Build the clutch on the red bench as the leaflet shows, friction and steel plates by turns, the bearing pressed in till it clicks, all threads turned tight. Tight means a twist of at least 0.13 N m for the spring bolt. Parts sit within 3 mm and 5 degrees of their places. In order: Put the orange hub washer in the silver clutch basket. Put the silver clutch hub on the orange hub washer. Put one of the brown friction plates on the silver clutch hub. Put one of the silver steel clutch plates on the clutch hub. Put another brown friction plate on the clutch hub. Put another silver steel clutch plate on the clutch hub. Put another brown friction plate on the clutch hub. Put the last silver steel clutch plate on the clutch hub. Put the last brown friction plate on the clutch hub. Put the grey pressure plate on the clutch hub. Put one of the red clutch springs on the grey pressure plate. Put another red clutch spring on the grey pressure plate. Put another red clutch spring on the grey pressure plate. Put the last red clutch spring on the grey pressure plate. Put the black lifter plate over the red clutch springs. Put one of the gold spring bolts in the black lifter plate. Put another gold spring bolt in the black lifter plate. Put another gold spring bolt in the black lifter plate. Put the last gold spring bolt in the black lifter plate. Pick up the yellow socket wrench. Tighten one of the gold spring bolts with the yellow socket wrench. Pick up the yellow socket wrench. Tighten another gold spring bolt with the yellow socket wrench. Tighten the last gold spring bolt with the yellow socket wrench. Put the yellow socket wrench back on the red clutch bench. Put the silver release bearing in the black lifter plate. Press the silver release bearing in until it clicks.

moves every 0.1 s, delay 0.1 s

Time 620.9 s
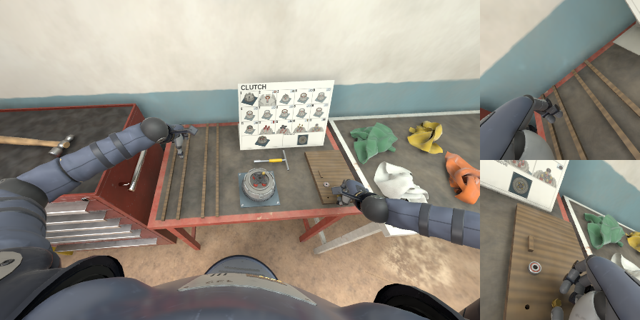C555 R599664322495599510543493590010t518529606i518564608m506543574r490540566l479539559e635566252 L441637365500600500507500400084t515503625i524403626m506403625r490460566l478461560e383586285

R500505500
R500502500
hold
hold
Rt500505500i501495500
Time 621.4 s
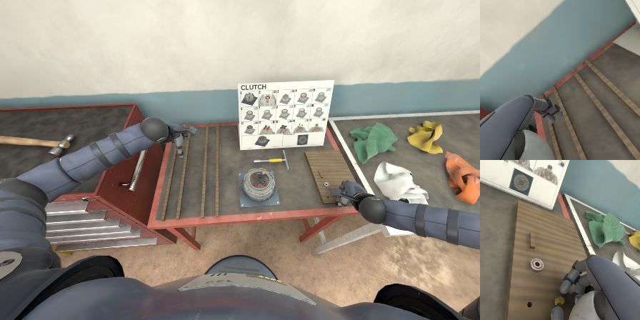C555 R599665322495599510543493590010t518529606i518564608m506543574r490540566l479539559e635566252 L441637365500600500507500400084t515503625i524403626m506403625r490460566l478461560e383586285

hold
Ri500495500
Rt500502500i500495500
Ri500495500
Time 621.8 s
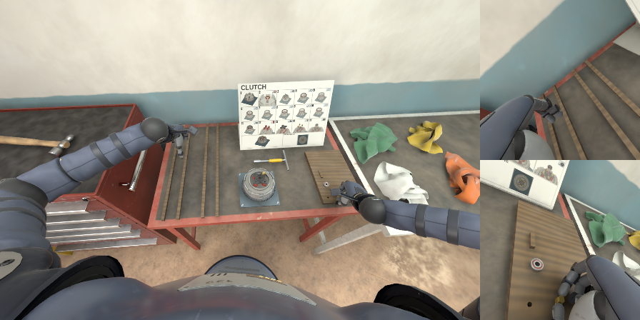C555 R599665322495599510543493590002t518534606i518558608m507543574r490540566l479539559e635566252 L441637365500600500507500400084t515503625i524403626m506403625r490460566l478461560e383586285

Rt500497500i500499500
Rt500501498i500498498m500500499r500500499
Rt500503498m500500497r500500497l500500498
Rt500504498i501496498
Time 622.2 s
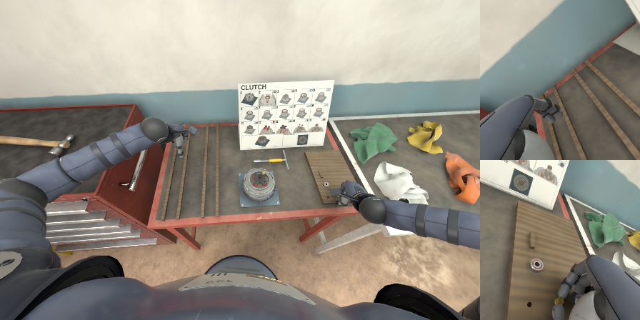C555 R599665322495599510543493590001t518534605i519557607m507543573r490540565l479539559e635566252 L441637365500600500507500400084t515503625i524403626m506403625r490460566l478461560e383586285

Rm500500497r500500497l500500497
Rt500502500m500500497r500501497
Rl500501498
Rm500500498
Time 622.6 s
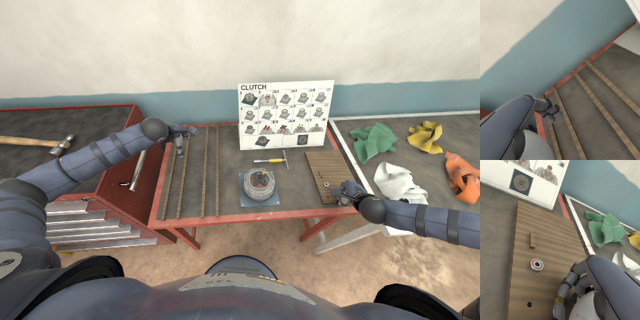C555 R599665322495599510543493590001t518534606i519557608m507543569r490541561l478539556e635566252 L441637365500600500507500400084t515503625i524403626m506403625r490460566l478461560e383586285

R500497500
R500491500
R496485501
R490480501e502491499
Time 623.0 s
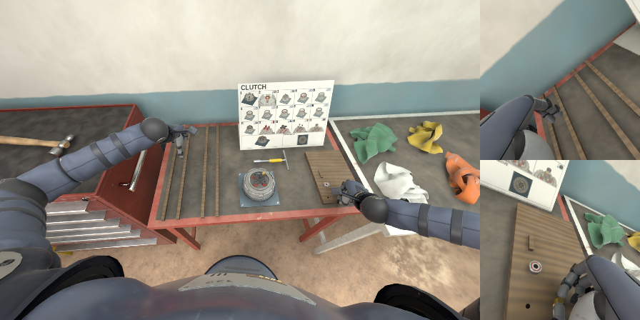C555 R598661322495599510543493590001t518534606i519556608m507543568r490541561l478540555e636565251 L441637365500600500507500400084t515503625i524403626m506403625r490460566l478461560e383586285

R483473501
R475466502
R468463503
R463464503500501500500
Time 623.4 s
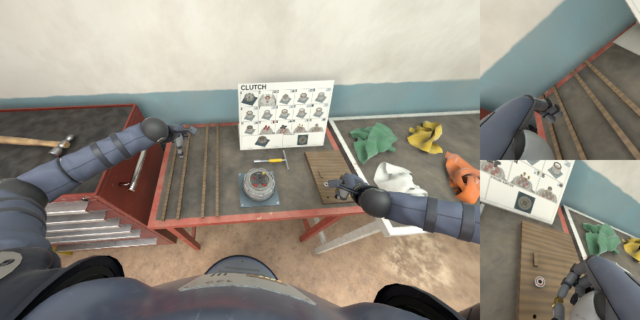C555 R589648323495599510543493590001t518534606i519556608m507543568r490541561l478540555e636562252 L441637365500600500507500400084t515503625i524403626m506403625r490460566l478461560e383586285

R458471503500503500500e491501530
R453479504500504500500e485506542
R449488505499505501500e476512551
R447496504499506501500e469518554
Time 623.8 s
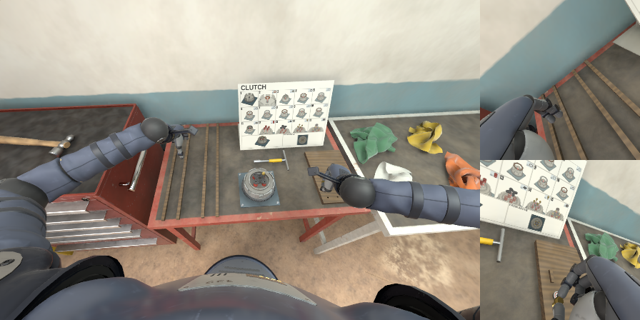C555 R569638324495599510548493587001t518534606i519556608m507543568r490541561l478540555e630564268 L441637365500600500507500400084t515503625i524403626m506403625r490460566l478461560e383586285

R446500504500507500500e462521555
R447501504500507500500e458522550
R447501504500507501500e453521545
R447502504500507501500t501503498i501495498r500501499l501500499e450522539
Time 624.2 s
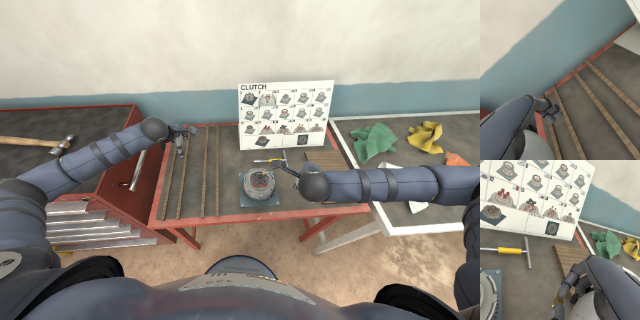C555 R546638326495599511557494582001t518534606i519556608m507543568r490541561l478540555e612573290 L441637365500600500507500400084t515503625i524403626m506403625r490460566l478461560e383586285

R448501504500506500500e448521533
R451501503499506500500e449518527
R457503503500505501500e456514520
R466506502500503501500
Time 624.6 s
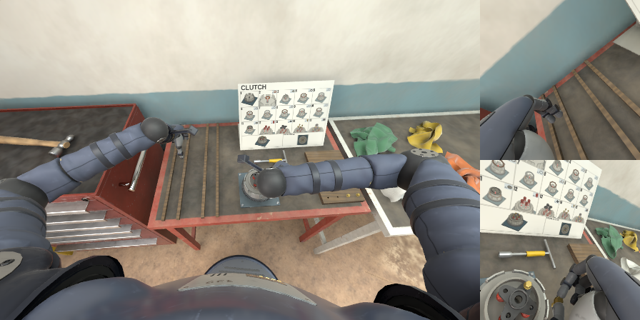C555 R526639327496599511564495576000t518534606i519556608m507543568r490542560l479540554e591581301 L441637365500600500507500400084t515503625i524403626m506403625r490460566l478461560e383586285

R475507502
R480508502
R486507501
R493503500
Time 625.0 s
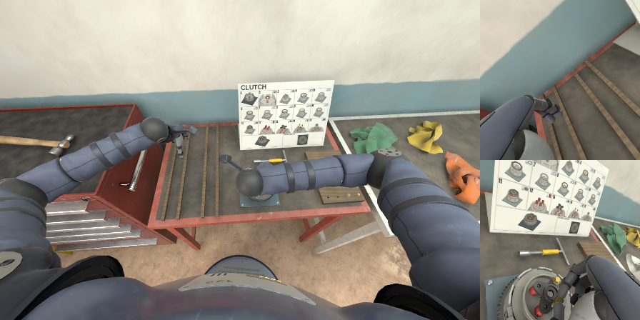C555 R516643328496599510565495576000t518534606i519556608m507543568r490542560l479540554e581585304 L441637365500600500507500400084t515503625i524403626m506403625r490460566l478461560e383586285

hold
hold
R501500500
hold
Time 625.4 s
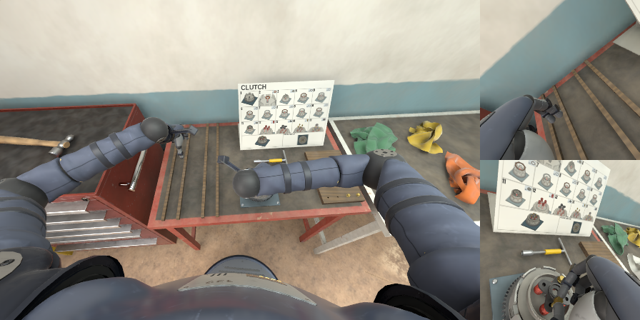C555 R516643328495599511565495576000t518534606i519556608m507543568r490542560l479540554e581585304 L441637365500600500507500400084t515503625i524403626m506403625r490460566l478461560e383586285

hold
R500502501
R500505501501500501500
R500506501
R500505500
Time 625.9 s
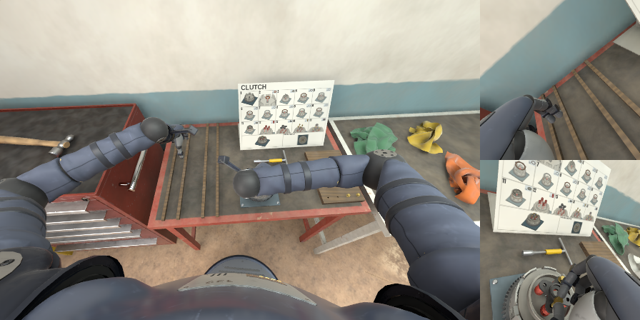C555 R516644328495599511565495576000t518534606i519556608m507543568r490542560l479540554e581586303 L441637365500600500507500400084t515503625i524403626m506403625r490460566l478461560e383586285

R500505500
R500505500
R500503500
hold
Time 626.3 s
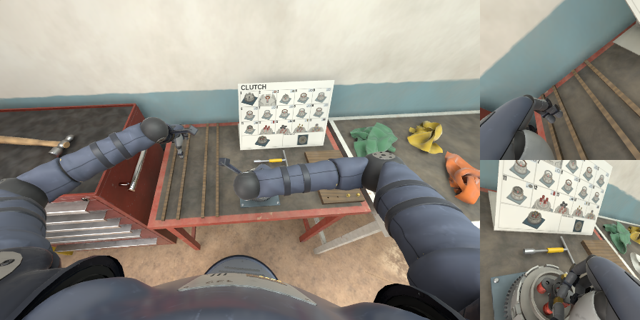C555 R516646328495599511565495576000t518534606i519556608m507543568r490542560l479540554e581587303 L441637365500600500507500400084t515503625i524403626m506403625r490460566l478461560e383586285

hold
Rt500502499i500496498
Rt500501500i500499500
Rt500499500i500501500
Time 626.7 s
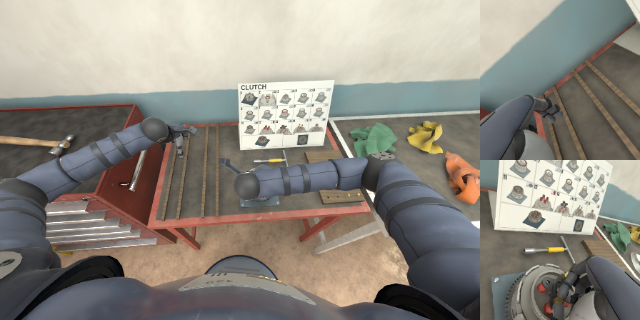C555 R516646328495599511565495576000t518534606i519556608m507543568r490542560l479540554e581587303 L441637365500600500507500400084t515503625i524403626m506403625r490460566l478461560e383586285

Rt500498500i500502500
Rt500496500i500504500
Rt500495501i500505500
Rt499496500i499507499m500500503r500500502l500500502
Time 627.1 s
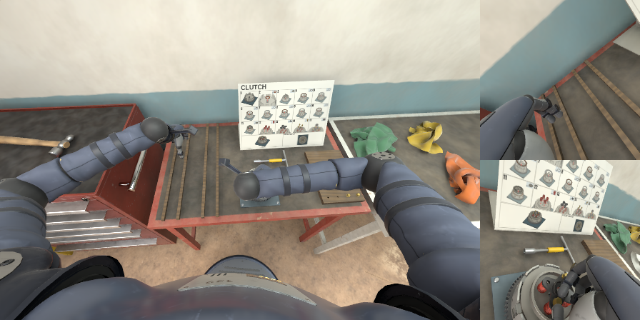C555 R516646328495599511565495576006t518530606i519560608m507543568r490542560l479540554e581587303 L441637365500600500507500400084t515503625i524403626m506403625r490460566l478461560e383586285

Rt499499500m500500504l500499503
Rm500500505r500500503l500498503
Rl500499503
Rr500500502
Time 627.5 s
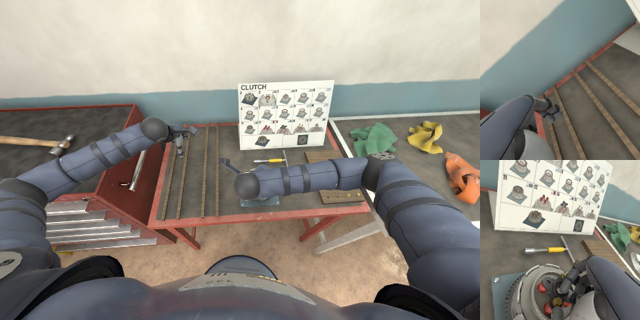C555 R516646328495599511565495576010t517529606i518565607m507543573r490541563l478539558e581587303 L441637365500600500507500400084t515503625i524403626m506403625r490460566l478461560e383586285

Rr500500502
R501498500
R505490500r500499501
R512482499500499500500r500499501e513487501
R529486498500497500500m500500501e530483495
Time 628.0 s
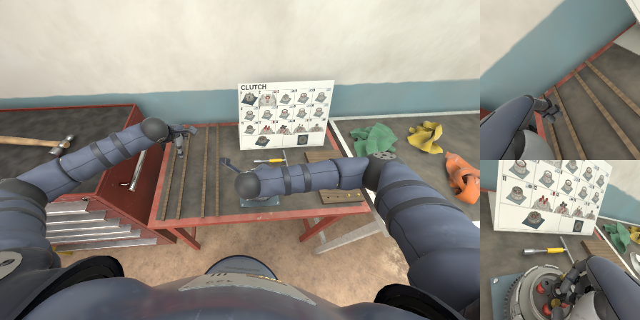C555 R517643328494599511565495576010t517529606i518565607m507543574r490541565l478539559e584584303 L441637365500600500507500400084t515503625i524403626m506403625r490460566l478461560e383586285

R544496497500496499500e545484486
R553503496500495499500e552485477
R554505496500495499500e553484472
R554505496500495499500e551483467
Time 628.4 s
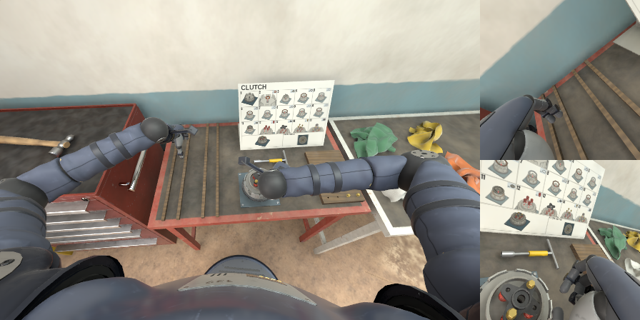C555 R536642327495599511560494580010t517529606i518565607m507543574r490540566l478539559e604578294 L441637365500600500507500400084t515503625i524403626m506403625r490460566l478461560e383586285

R553505496500495499500e549481463
R554504496500495500500e544479459
R554505496500495500500
R554505496500494499500
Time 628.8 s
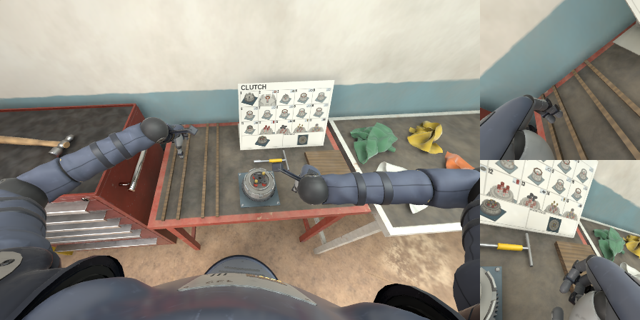C555 R562644326495599511553494585010t517529606i518565607m507543574r490540566l478539559e624569277 L441637365500600500507500400084t515503625i524403626m506403625r490460566l478461560e383586285

R554505496500494499500
R554506497500495499500
R553508497500496499500e519483457
R549511497500497500500e513485465
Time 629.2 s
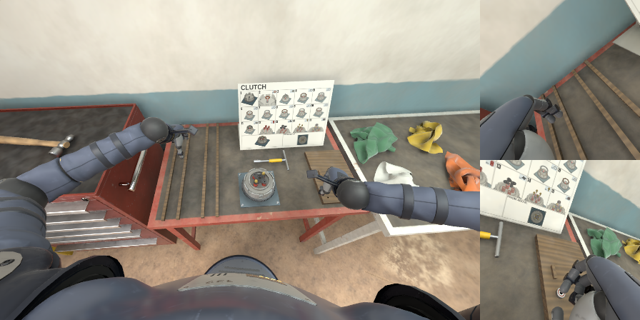C555 R582647324495599510546493588010t517529606i518565607m507543574r490540566l478539559e635562257 L441637365500600500507500400084t515503625i524403626m506403625r490460566l478461560e383586285

R545513497500498500500
R542516497
R539517497500499500500
R532515498
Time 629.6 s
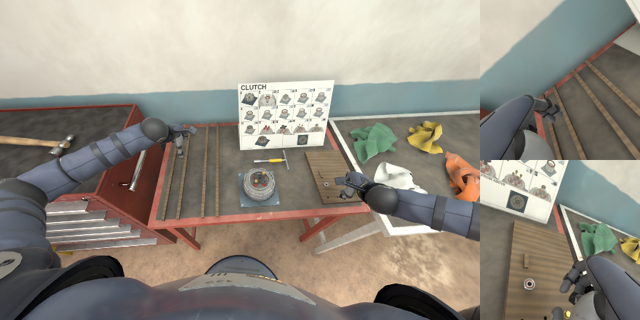C555 R601653323495599510544493590010t517529606i518565607m507543574r490540566l478539559e637560247 L441637365500600500507500400084t515503625i524403626m506403625r490460566l478461560e383586285

R523512498
R512507499
hold
hold
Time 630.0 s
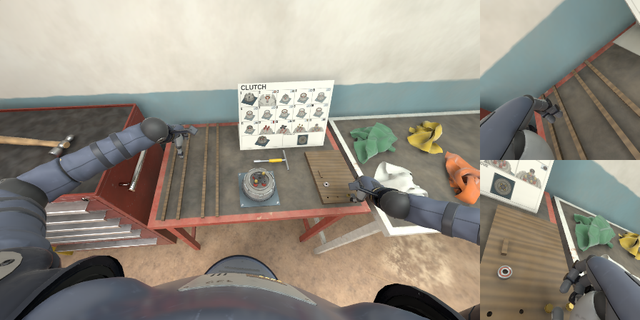C555 R609657322495599510543493590010t517529606i518565607m507543574r490540566l478539559e638560245 L441637365500600500507500400084t515503625i524403626m506403625r490460566l478461560e383586285

hold
hold
R500507500
R500513500
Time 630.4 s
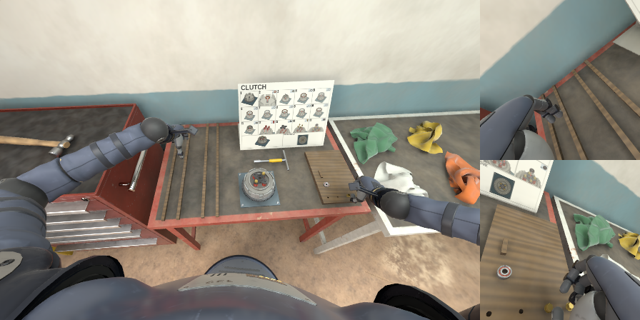C555 R609658323495599510543493590010t517529606i518565607m507543574r490540566l478539559e638560245 L441637365500600500507500400084t515503625i524403626m506403625r490460566l478461560e383586285

R499514501
R499512501
R500510500
R500509499
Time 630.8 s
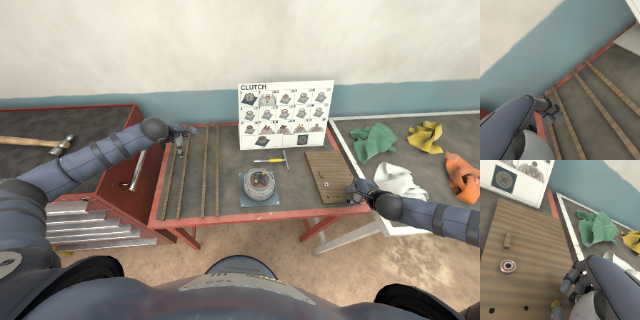C555 R609663323495599510543493590010t517529606i518565607m507543574r490540566l478539559e637563248 L441637365500600500507500400084t515503625i524403626m506403625r490460566l478461560e383586285

R500505500
hold
hold
R500500499
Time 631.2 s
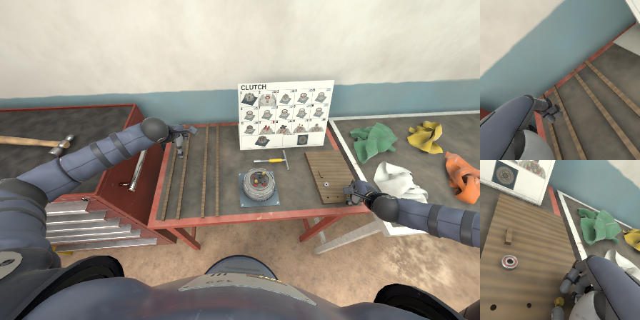C555 R609665323495599510543493590010t517529606i518565607m507543574r490540566l478539559e636564249 L441637365500600500507500400084t515503625i524403626m506403625r490460566l478461560e383586285

Rt500504500i500496500
Rt500505500
Ri500495500
Ri500495500
Rt500498500i501495500
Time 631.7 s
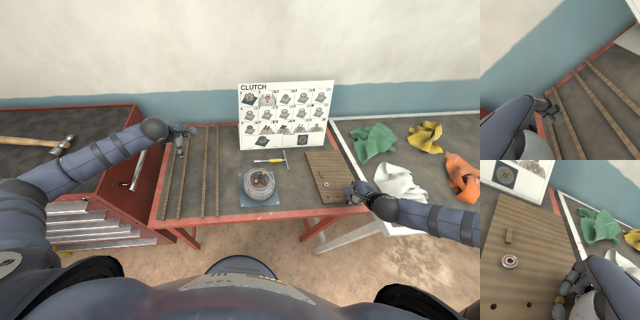C555 R609665323495599510543493590003t517534606i518560608m507543574r490540566l478539559e636564249 L441637365500600500507500400084t515503625i524403626m506403625r490460566l478461560e383586285

Rt500496500i501495500
Ri501495500
Rt500499500i499500500
Rt500504499i500499499m500500499
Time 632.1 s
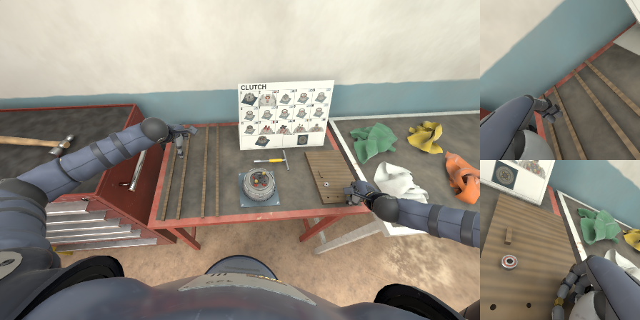C555 R609665323495599510543493590004t517530606i519555608m507543574r490540566l478539559e636564249 L441637365500600500507500400084t515503625i524403626m506403625r490460566l478461560e383586285

Rt500505498i500498498m500500497r500500498l501501498
Ri501497498r500500497
Rt501503499i501496498m500500497l501500497
Rm500500497r500500497l500500498
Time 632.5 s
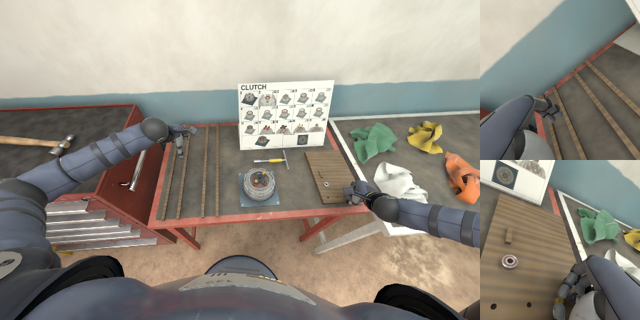C555 R609665323495599510543493590001t518534606i519556608m507543571r490540563l479540557e637564249 L441637365500600500507500400084t515503625i524403626m506403625r490460566l478461560e383586285

hold
Rt500502499m500500498r500501498l500501499
hold
hold
R500494500
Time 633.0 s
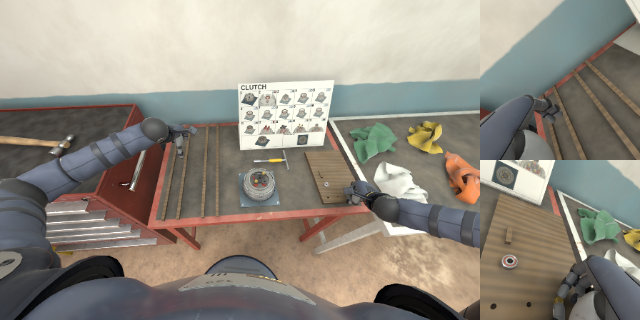C555 R609665323495599510543493590001t518534606i519556608m507543568r490541561l479540555e637563249 L441637365500600500507500400084t515503625i524403626m506403625r490460566l478461560e383586285

R498488501
R493481502
R487477502
R479469503
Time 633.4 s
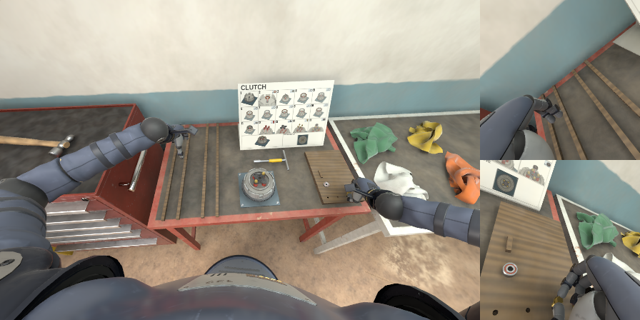C555 R606658323495599510543493590001t518534606i519556608m507543568r490541561l479540555e637561246 L441637365500600500507500400084t515503625i524403626m506403625r490460566l478461560e383586285

R472463505e501490502
R466463505500501500500
R461467506500502500500
R455475507500503500500
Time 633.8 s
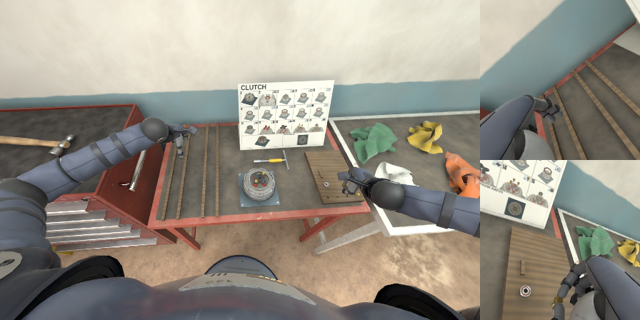C555 R593643325495599510545493589001t518534606i519556608m507543568r490541561l479540555e637559250 L441637365500600500507500400084t515503625i524403626m506403625r490460566l478461560e383586285

R451484508500504500500
R448492508500504500500e481511551
R447498508500505501500e475512555
R447500509500506501500e469514555
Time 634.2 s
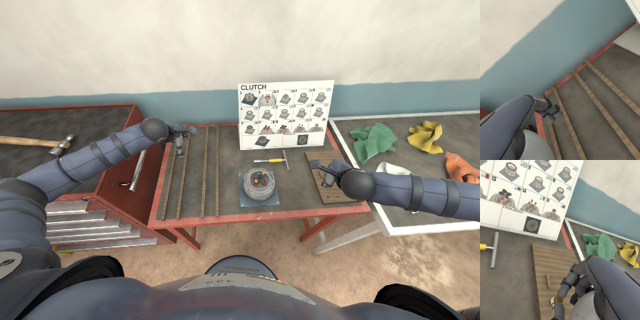C555 R571638328495599511550493586001t518534606i519556608m507543568r490541561l479540555e629563270 L441637365500600500507500400084t515503625i524403626m506403625r490460566l478461560e383586285

R447501508499506500500e463517553
R447501507499505500500e459518548
R447501507500505501500e456518543
R448501508500506501500e453516539
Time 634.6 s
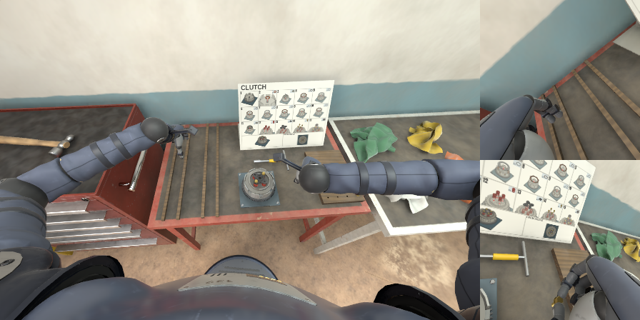C555 R546638332495599511558494581001t518534606i519556608m507543568r490541561l479540555e612570291 L441637365500600500507500400084t515503625i524403626m506403625r490460566l478461560e383586285

R448501508500506500500e449516535
R450501508500505500500e451515528
R454502507500504501500e454514521
R462504505500503501500e462511515
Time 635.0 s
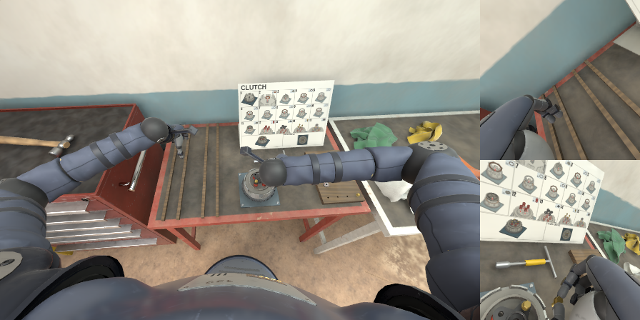C555 R527639335496599511564495577001t518534606i519556608m507543568r490541561l479540555e592577303 L441637365500600500507500400084t515503625i524403626m506403625r490460566l478461560e383586285

R471506504
R478508503500501500500
R482508503
R489505502
